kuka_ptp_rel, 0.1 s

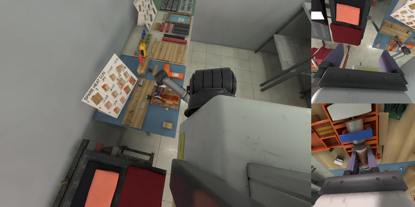R joints -20 12 37 104 21 -94 62, 211 -508 914, 0 0 -100, 100 -6 0, 24. L joints 124 32 -94 101 121 -99 70, 454 118 1521, 0 0 -100, 0 -100 0, 94. Torso joints 588. Base. Head -80 69. Camera 170 -55 1711, 6 -36 -93, -98 -17 0

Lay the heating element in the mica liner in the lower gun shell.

R: PTP_REL {A1 -0.11, A2 -0.16, A3 0.21, A4 0.06, A5 0.32, A6 0.42, A7 -0.22}
R: GRIP(39.1)
